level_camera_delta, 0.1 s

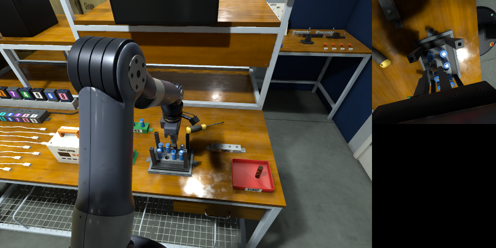R -60 594 538, -1 100 -1, -12 -1 -99, 22. Base. Camera 710, -2 68 73, 100 3 0

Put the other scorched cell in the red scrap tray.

R500506500 B500500500
